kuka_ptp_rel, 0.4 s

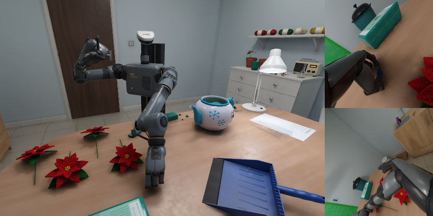R joints 59 59 -12 123 -128 79 -43, 543 -55 376, 57 81 -15, 77 -59 -25, 96, tips 17 -13 122, 29 106 124, 6 107 125, -18 107 121. L joints 91 37 -131 34 120 -35 39, 812 395 -1, 2 0 -100, -92 -39 -2, 7, tips 17 -29 107, 25 -61 109, 6 -44 71, -13 -41 64. Torso joints 446. Camera 1214 577 477, -87 -32 -38, -35 94 2

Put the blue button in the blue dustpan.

R: PTP_REL {A1 -0.04, A2 0.06, A3 0.10, A4 0.10, A5 0.06, A6 0.03, A7 0.03}
L: PTP_REL {A1 1.12, A2 0.79, A3 -0.01, A4 1.03, A5 -0.18, A6 -0.48, A7 0.01}
L: GRIP(0.0)
L: SET_middle({middle_x 0.0, middle_y -0.1, middle_z -2.7})
L: SET_ring({ring_x -0.1, ring_y 0.0, ring_z -2.7})
